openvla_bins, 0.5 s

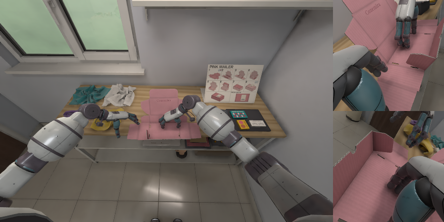R 29 106 869, 0 65 76, -100 -2 1, 83, tips 21 6 154, 29 111 155, 6 109 154. L -250 115 801, 20 76 61, -72 54 -44, 119, tips 22 14 151, 30 -130 153, 6 -130 155. Base. Head 1 50. Camera 1515, 0 -64 -76

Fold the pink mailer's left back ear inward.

128 128 128 128 128 128 182 128 128 128 128 128 128 128 128 128 115 100 162 98 122 63 255 128 128 128 128 128 128 128 128 128 128 128 128 128 128
